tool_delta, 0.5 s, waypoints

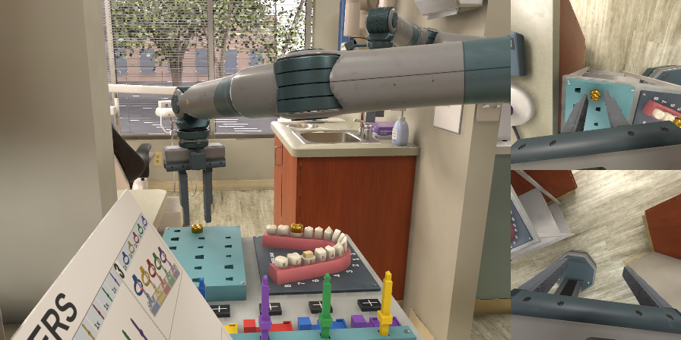R 345 146 1242, 0 100 0, 44 0 90, 128. L -132 341 923, 1 100 0, 94 -1 33, 37. Base. Camera 374, 0 24 97, 100 0 0

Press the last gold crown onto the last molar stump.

R500500500 L501500510501500501500 B500500500
